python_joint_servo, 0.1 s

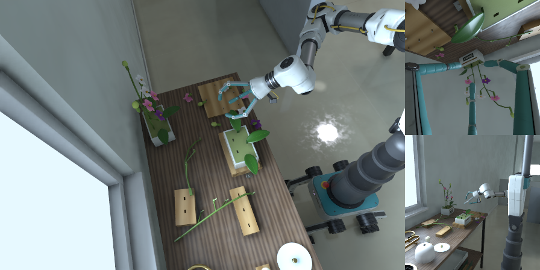R joints 25 62 -47 136 9 -79 30, 584 -302 202, 77 -13 -62, 56 60 57, 61, tips 0 -37 187, 34 19 194, -31 18 188. Torso joints 403. Base. Camera 686 281 1079, 1 -48 -88, -98 18 -10
arm.servo_j([0.442, 1.090, -0.823, 2.375, 0.163, -1.372, 0.529])
arm.gripper.move(0.061)
arm.move_thumb(0.000, -0.037, 0.187)
arm.move_index(0.034, 0.019, 0.194)
arm.move_middle(-0.031, 0.018, 0.188)
torso.move(0.403)
base.move(0.000, 0.000, 0.000)

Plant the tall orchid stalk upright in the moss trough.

arm.servo_j([0.448, 1.080, -0.827, 2.372, 0.162, -1.380, 0.525])
arm.gripper.move(0.044)
arm.move_thumb(0.000, -0.026, 0.167)
arm.move_index(0.024, 0.014, 0.167)
arm.move_middle(-0.023, 0.013, 0.168)
base.move(0.004, 0.006, 0.000)
